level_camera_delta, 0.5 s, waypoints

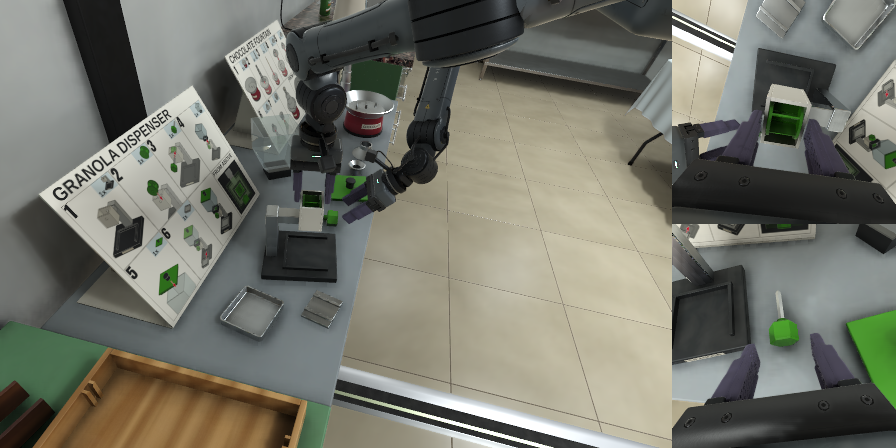R 101 611 755, -71 71 1, 1 0 100, 62. L 4 476 624, 0 100 0, -100 0 -4, 52. Base. Camera 667, 7 66 75, 99 -11 0

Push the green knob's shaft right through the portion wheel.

R487513499500500499500 L499473500500501500501 B500500500
